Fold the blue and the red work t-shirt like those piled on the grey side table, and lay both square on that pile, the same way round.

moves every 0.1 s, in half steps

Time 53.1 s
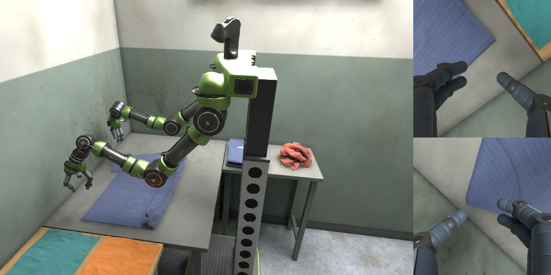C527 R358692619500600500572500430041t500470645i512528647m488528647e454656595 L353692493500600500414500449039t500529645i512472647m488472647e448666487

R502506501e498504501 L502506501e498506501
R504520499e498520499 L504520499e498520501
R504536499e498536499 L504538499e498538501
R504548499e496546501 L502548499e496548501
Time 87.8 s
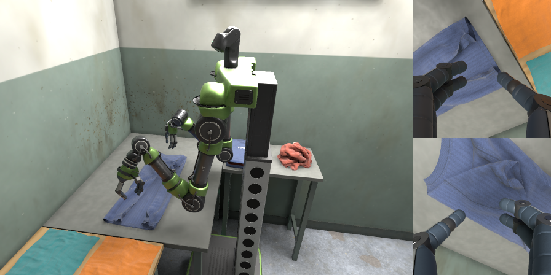C527 R446693603480598503550513414046t500468645i512531646m488531647e534695584 L420685473500600500424500435040t500529645i512472647m488472646e491694477

L515494498499498502500 B471500501
B484499500
hold
hold
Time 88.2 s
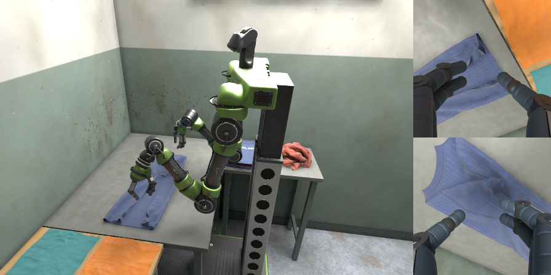C527 R457691601478598504550514414046t500468645i512531646m488531647e541695583 L432684471498600500425499434040t500529645i512472647m488472646e499694476

hold
hold
hold
hold
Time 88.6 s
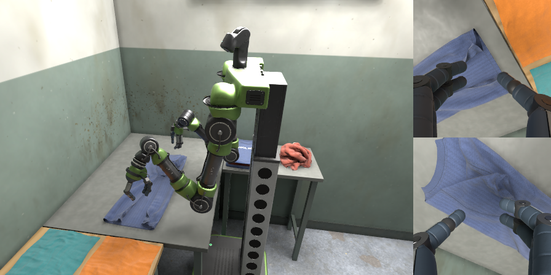C527 R454692602479598503550513414046t500468645i512531646m488531647e541695583 L428685472499600500425499434040t500529645i512472647m488472646e499694477

hold
hold
hold
R500500500
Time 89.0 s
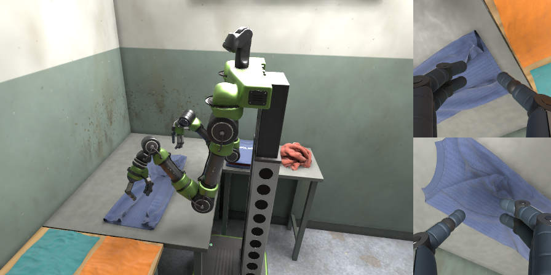C527 R454692602479598503550513414046t500468645i512531646m488531647e541695583 L429685472499600500425499434040t500529645i512472647m488472646e499694476

hold
hold
hold
hold
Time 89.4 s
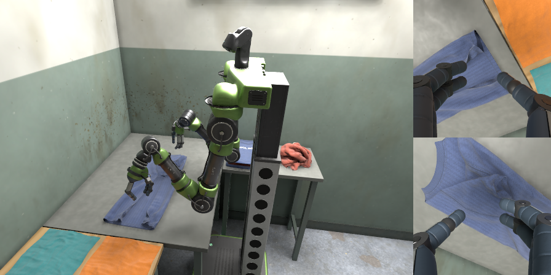C527 R455692602479598503550514414046t500468645i512531646m488531647e541695583 L429685472499600500425499434040t500529645i512472647m488472646e499694476

R500490500e498492499 L500490500e500492500
R500474500e498476499 L500474500e500476500
R502454501e496458499 L502454501e498458501
R504438501e494448500 L504438499e494446500
